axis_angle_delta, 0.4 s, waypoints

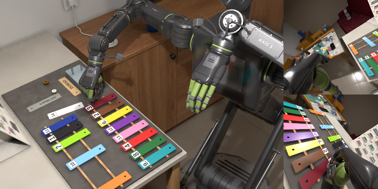R 356 -435 889, -1 -1 -100, 95 30 -1, 7, tips 18 31 107, 19 61 109, 6 45 63, -10 42 56, -22 42 51. L 365 92 1192, 0 0 -100, -100 0 0, 96, tips 15 12 123, 21 -106 124, 4 -106 125, -13 -107 122, -28 -104 102. Base. Camera 1088 570 1945, -53 -54 -65, -67 74 -6

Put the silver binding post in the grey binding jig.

right position: -3.6 -6.3 0.5; rotation: -0.02 0.01 -1.00 16.9; gripper: 0.0; thumb: 0.0 1.1 -0.7; index: 0.1 -1.3 -0.7; middle: 0.0 0.0 0.0; ring: 0.0 0.1 -0.1; little: 0.1 0.0 0.0
left position: 0.0 0.0 0.0
